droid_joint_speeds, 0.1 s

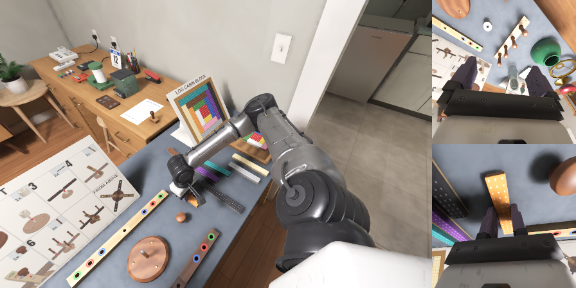R joints 35 76 -67 115 65 -68 67, 361 -414 25, 0 0 -100, 43 90 0, 27. L joints 97 24 -85 103 98 -96 80, 479 42 335, 0 0 -100, 0 100 0, 94. Torso joints 402. Base. Head -79 47. Camera 175 -78 711, 13 -67 -73, -98 -19 0

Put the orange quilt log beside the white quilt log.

[0.00, 0.00, 0.00, 0.00, 0.00, 0.00, 0.00, 1.00, 0.00, 0.00, 0.00, 0.00, 0.00, 0.00, 0.00, 0.00, 0.000, 0.000, 0.000, 0.00, 0.00, 0.00]
